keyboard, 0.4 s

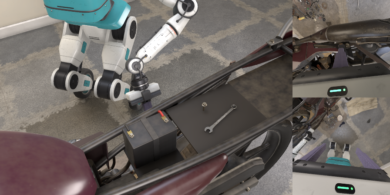R -440 312 863, 0 100 0, -95 0 31, 128. L -15 879 684, 25 83 -50, 89 0 46, 0. Camera 1354, -4 72 69, 100 5 0

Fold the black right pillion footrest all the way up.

L> a7 r16 w14
